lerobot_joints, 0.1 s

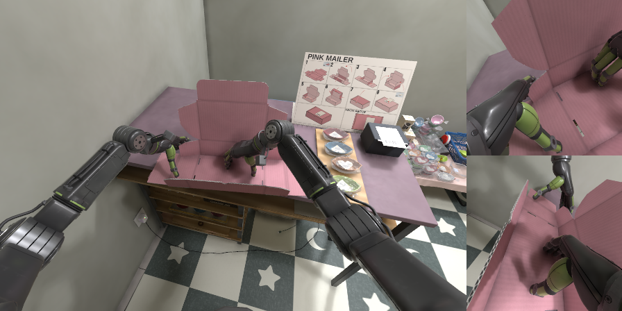R joints 50 4 -36 61 54 -73 -42, 561 3 817, 2 0 -100, 35 94 1, 80, tips 15 -1 124, 21 94 125, 4 95 125, -13 95 121, -28 95 107. L joints 42 37 -38 81 56 -59 23, 578 209 833, -3 -33 -94, -99 11 0, 96, tips 15 19 119, 21 -129 108, 4 -107 124, -13 -104 121, -28 -103 103. Torso joints 394. Base. Head 3 46. Camera 78 5 1368, 71 3 -71, 5 -100 0
{"right_j1.pos": 49.5, "right_j2.pos": 4.3, "right_j3.pos": -35.5, "right_j4.pos": 60.9, "right_j5.pos": 53.7, "right_j6.pos": -73.3, "right_j7.pos": -42.3, "right_grip.pos": 84, "right_thumb_x.pos": 14.7, "right_thumb_y.pos": -0.7, "right_thumb_z.pos": 124.4, "right_index_x.pos": 21.1, "right_index_y.pos": 94.0, "right_index_z.pos": 125.4, "right_middle_x.pos": 4.2, "right_middle_y.pos": 95.0, "right_middle_z.pos": 125.4, "right_ring_x.pos": -12.6, "right_ring_y.pos": 94.8, "right_ring_z.pos": 121.3, "right_little_x.pos": -28.1, "right_little_y.pos": 95.4, "right_little_z.pos": 106.9, "left_j1.pos": 41.7, "left_j2.pos": 36.8, "left_j3.pos": -37.5, "left_j4.pos": 81.2, "left_j5.pos": 55.9, "left_j6.pos": -59.1, "left_j7.pos": 22.7, "left_grip.pos": 100, "left_thumb_x.pos": 15.1, "left_thumb_y.pos": 19.5, "left_thumb_z.pos": 118.9, "left_index_x.pos": 21.2, "left_index_y.pos": -129.2, "left_index_z.pos": 107.7, "left_middle_x.pos": 3.5, "left_middle_y.pos": -107.3, "left_middle_z.pos": 123.8, "left_ring_x.pos": -12.6, "left_ring_y.pos": -104.0, "left_ring_z.pos": 121.2, "left_little_x.pos": -27.9, "left_little_y.pos": -102.7, "left_little_z.pos": 103.2, "t1.pos": 393.6, "forward.pos": 0.0, "left.pos": 0.0, "turn_left.pos": 0.0, "pan.pos": 2.9, "tilt.pos": 45.8}

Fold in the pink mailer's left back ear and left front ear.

{"right_j1.pos": 49.6, "right_j2.pos": 4.2, "right_j3.pos": -35.6, "right_j4.pos": 60.6, "right_j5.pos": 53.6, "right_j6.pos": -73.3, "right_j7.pos": -42.3, "right_grip.pos": 84, "right_thumb_x.pos": 15.1, "right_thumb_y.pos": 0.1, "right_thumb_z.pos": 124.4, "right_index_x.pos": 21.2, "right_index_y.pos": 93.8, "right_index_z.pos": 125.5, "right_middle_x.pos": 3.7, "right_middle_y.pos": 96.7, "right_middle_z.pos": 125.3, "right_ring_x.pos": -12.6, "right_ring_y.pos": 94.6, "right_ring_z.pos": 121.3, "right_little_x.pos": -28.0, "right_little_y.pos": 95.4, "right_little_z.pos": 107.0, "left_j1.pos": 39.9, "left_j2.pos": 37.4, "left_j3.pos": -36.0, "left_j4.pos": 81.3, "left_j5.pos": 59.5, "left_j6.pos": -57.9, "left_j7.pos": 21.7, "left_grip.pos": 100, "left_thumb_x.pos": 15.1, "left_thumb_y.pos": 12.5, "left_thumb_z.pos": 122.9, "left_index_x.pos": 20.9, "left_index_y.pos": -129.4, "left_index_z.pos": 107.2, "left_middle_x.pos": 3.7, "left_middle_y.pos": -112.3, "left_middle_z.pos": 122.1, "left_ring_x.pos": -12.7, "left_ring_y.pos": -97.7, "left_ring_z.pos": 121.5, "left_little_x.pos": -27.7, "left_little_y.pos": -100.8, "left_little_z.pos": 103.9, "t1.pos": 393.5, "forward.pos": 0.1, "left.pos": 0.1, "turn_left.pos": 0.0, "pan.pos": 2.9, "tilt.pos": 45.8}
